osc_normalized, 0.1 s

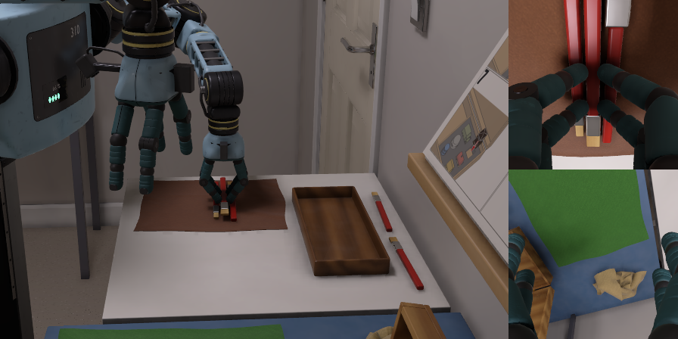R 414 -327 323, 0 0 -100, 0 100 0, 112, tips 19 -66 131, 19 66 131, -19 66 131, -19 -66 131. L 315 256 25, 0 0 -100, 95 32 0, 7, tips 19 11 131, 19 -12 131, -19 -12 130, -19 11 130. Base. Camera 778 -1172 678, -25 89 -37, 96 27 1

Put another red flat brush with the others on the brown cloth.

[0.000, 0.000, 0.000, 0.000, 0.000, 0.000, -1.00, 0.000, 0.000, 0.000, 0.000, 0.000, 0.000, 0.000, 0.000, 0.000, 0.000, 0.000, 0.000, -0.003, -0.001, 0.007, 0.000, 0.000, 0.000, 1.00, 0.000, 0.025, 0.006, 0.000, -0.038, 0.013, 0.000, -0.035, 0.010, 0.000, 0.035, 0.010, 0.000, 0.000, 0.000]
